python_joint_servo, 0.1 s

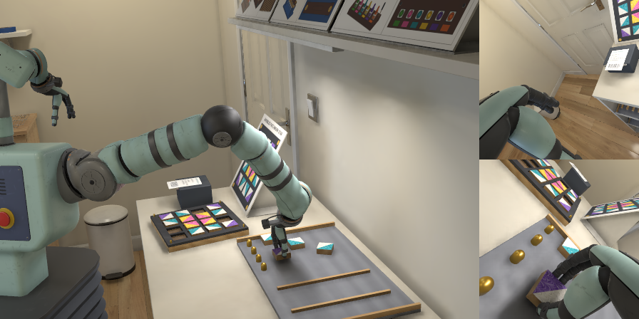R joints 7 115 -62 90 7 42 52, 290 -595 37, 0 0 -100, 88 47 0, 35, tips 13 15 105, 18 63 105, 4 63 105. L joints 146 59 -97 118 126 -88 113, 402 54 379, -1 0 -100, -100 0 1, 81, tips 13 10 103, 18 -89 104, 3 -90 105. Torso joints 256. Base. Camera -1067 -868 717, 92 25 -29, 24 -97 -8
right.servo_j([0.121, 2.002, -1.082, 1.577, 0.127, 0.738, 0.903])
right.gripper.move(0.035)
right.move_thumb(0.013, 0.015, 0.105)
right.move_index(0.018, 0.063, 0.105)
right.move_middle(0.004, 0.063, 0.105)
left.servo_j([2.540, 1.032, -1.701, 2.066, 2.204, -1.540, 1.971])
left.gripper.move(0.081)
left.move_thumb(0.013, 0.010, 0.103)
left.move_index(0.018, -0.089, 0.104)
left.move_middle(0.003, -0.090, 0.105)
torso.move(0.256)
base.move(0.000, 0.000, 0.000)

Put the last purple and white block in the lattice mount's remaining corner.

right.servo_j([0.126, 2.049, -1.079, 1.611, 0.120, 0.773, 0.889])
right.gripper.move(0.021)
right.move_thumb(0.014, 0.029, 0.102)
right.move_index(0.018, 0.053, 0.104)
right.move_middle(0.004, 0.058, 0.104)
